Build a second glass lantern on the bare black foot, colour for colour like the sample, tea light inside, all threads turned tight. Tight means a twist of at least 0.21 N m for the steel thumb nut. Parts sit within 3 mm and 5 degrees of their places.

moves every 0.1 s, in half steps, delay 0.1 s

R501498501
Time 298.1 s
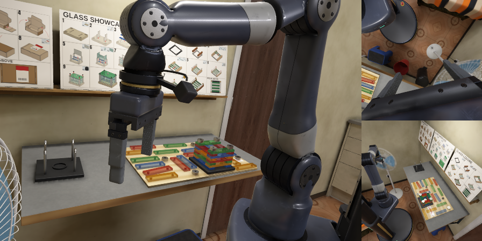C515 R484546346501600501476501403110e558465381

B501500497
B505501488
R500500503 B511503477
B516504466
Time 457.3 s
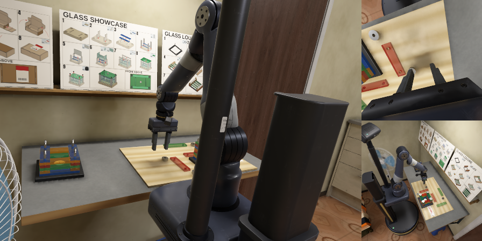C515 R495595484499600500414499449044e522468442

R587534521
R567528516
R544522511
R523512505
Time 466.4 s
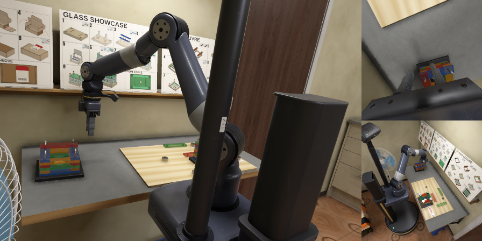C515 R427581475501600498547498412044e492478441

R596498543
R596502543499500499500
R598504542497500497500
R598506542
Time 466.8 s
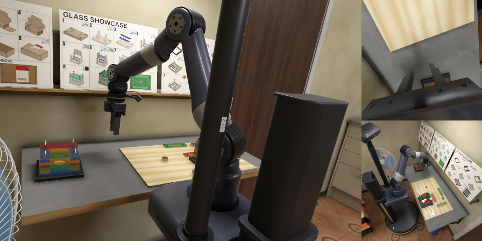C515 R448581484501600496547496412044e503474443

R598508545498498496500
R596510543
R596512543499500499500
R595512542499500499500
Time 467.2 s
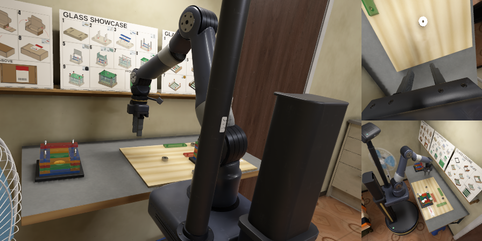C515 R469583493503600494548493412044e511472446

R595514542
R593516544
R596518543500500497500
R595520545
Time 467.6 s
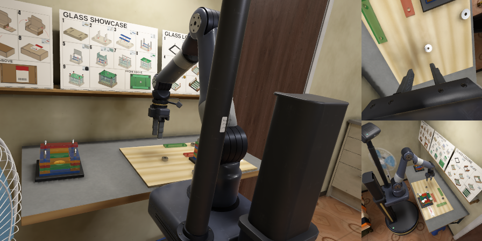C515 R490587502503600493548492412044e519472451

R592522542
R593526541
R592528542
R592532542501498499500
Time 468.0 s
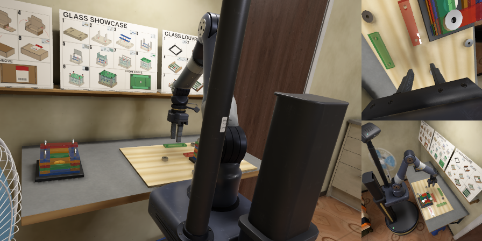C515 R510592512503600493548492412044e525474459

R588534541
R580536537
R562530528
R540522518
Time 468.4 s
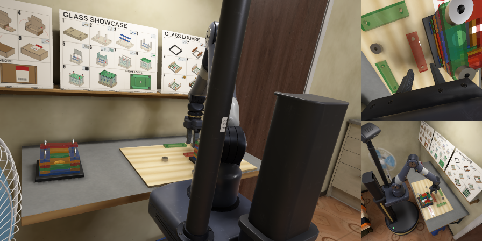C515 R527599519503600493549492413044e531478466

R520512508
hold
R500498500
hold
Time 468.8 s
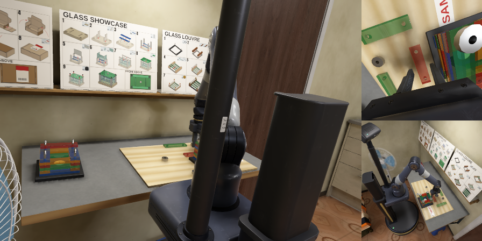C515 R532602522504600493548492413044e533480469

hold
hold
hold
R499498499
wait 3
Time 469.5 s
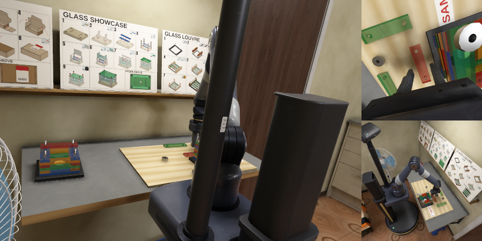C515 R532602522504600493548492413044e533480469

R500512497
R500526497
R501530499
R501526499
R501518499
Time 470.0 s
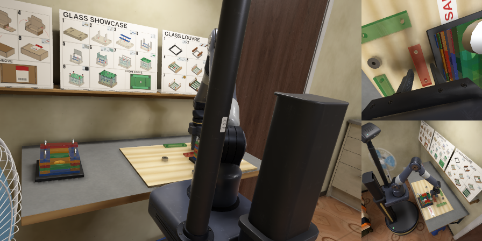C515 R532606522504600493548492413044e533482472

R500510497
hold
hold
R500500500500500500475
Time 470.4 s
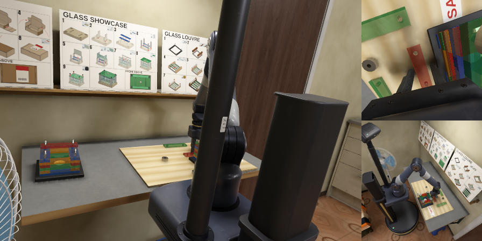C515 R532609521504600493548492413044e533484473

hold
hold
R501498499
hold
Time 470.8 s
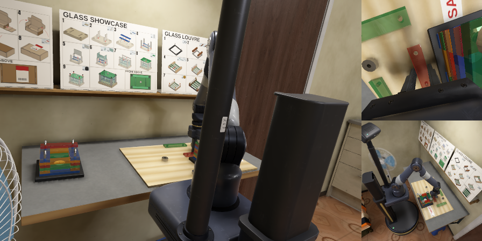C515 R532609522504600493548492413030e533484473

hold
hold
hold
R501480499
R497462497
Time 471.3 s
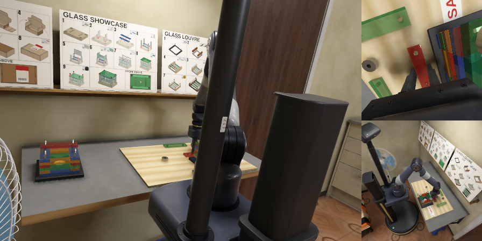C515 R532608522504600493548492413029e533483472

R480456484
R459460470
R436462457
R422464449
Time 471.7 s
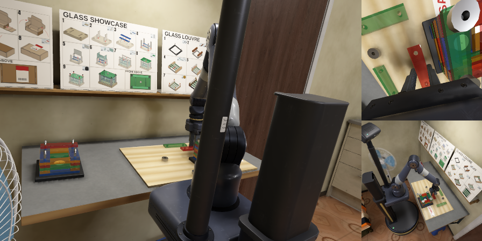C515 R526600517504600493548492413029e531479466

R416466443
R416470441
R415472442499502501500
R415472442
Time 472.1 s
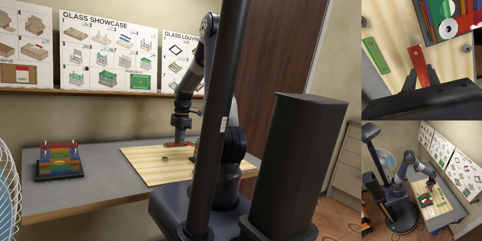C515 R505592504505600494548492413029e522472453

R415474442
R415476442
R415478442
R413478441
